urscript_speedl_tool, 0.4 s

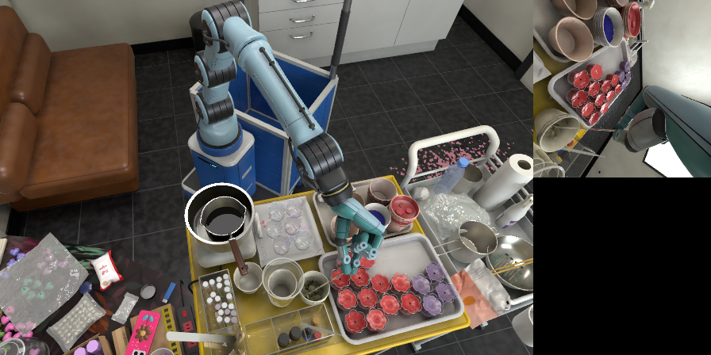R 189 734 258, -14 58 -80, 95 31 6, 0, tips 19 47 148, 20 61 150, 7 54 74, -12 51 67, -26 50 61. Camera 1784, 0 83 56, 100 0 0

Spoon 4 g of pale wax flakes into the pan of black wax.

speedl(in_tool([0.008, 0.030, 0.005, 0.11, 0.00, -0.14]), a=5)
rq_move(255)
set_thumb([0.000, 0.000, 0.000])
set_index([0.000, 0.000, 0.000])
set_middle([0.000, 0.000, 0.000])
set_ring([0.000, 0.000, 0.000])
set_little([0.000, 0.000, 0.000])
